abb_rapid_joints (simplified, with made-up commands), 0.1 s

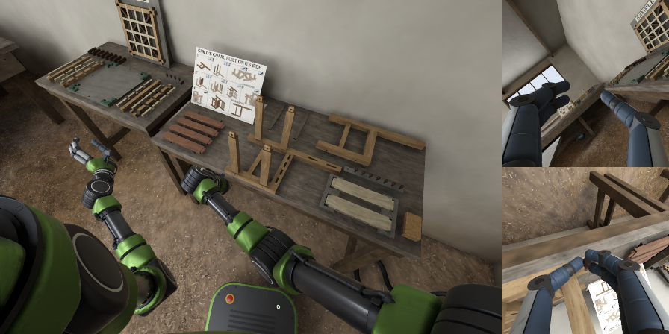R joints -53 33 57 -35 -100 -10, 556 207 847, 62 15 -77, 19 92 33, 3, tips 0 -10 145, 12 8 146, -12 11 146. L joints 50 5 96 49 -36 -9, 529 684 1044, 62 73 30, 65 -26 -71, 45, tips 0 32 146, 12 -30 146, -12 -31 146. Torso joints 635. Base. Head 8 55. Camera 104 13 1630, 57 8 -82, 14 -99 0
T_ROB_R: MoveAbsJ [-52.7,32.6,57.3,-35.4,-99.6,-10.4], v10, fine, tool0;
T_ROB_R: g_MoveTo 2.8;
T_ROB_R: Set_thumb [0.0,-10.4,144.9];
T_ROB_R: Set_index [11.5,8.0,145.8];
T_ROB_R: Set_middle [-11.5,11.0,146.4];
T_ROB_L: MoveAbsJ [50.4,4.7,95.5,49.3,-35.5,-9.2], v10, fine, tool0;
T_ROB_L: g_MoveTo 45.2;
T_ROB_L: Set_thumb [0.0,31.8,145.7];
T_ROB_L: Set_index [11.5,-30.3,146.2];
T_ROB_L: Set_middle [-11.5,-30.8,146.3];
Set_torso [635.0];
Set_base [0.0,0.0,0.0];
Set_head [8.0,55.1];

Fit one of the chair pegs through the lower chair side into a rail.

T_ROB_R: MoveAbsJ [-49.6,32.2,56.0,-32.4,-100.6,-11.3], v300, fine, tool0;
T_ROB_R: g_MoveTo 0.0;
T_ROB_R: Set_thumb [0.0,-2.4,140.9];
T_ROB_R: Set_index [11.5,3.1,143.8];
T_ROB_R: Set_middle [-11.5,2.3,142.7];
T_ROB_L: MoveAbsJ [50.4,4.7,95.5,49.4,-35.5,-9.2], v10, fine, tool0;
T_ROB_L: g_MoveTo 45.1;
T_ROB_L: Set_index [11.5,-30.2,146.5];
T_ROB_L: Set_middle [-11.5,-30.6,146.4];
Set_base [0.0,-0.2,0.0];
